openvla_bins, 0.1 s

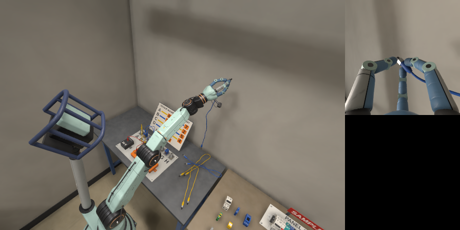R 308 -185 903, 83 -56 -1, -5 -8 100, 18, tips 0 -23 146, 13 6 146, -12 8 147. Base. Camera 1191, 7 -77 -64

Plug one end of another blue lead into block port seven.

128 128 128 128 128 128 5 128 128 128 128 128 128 128 128 128 128 128 128
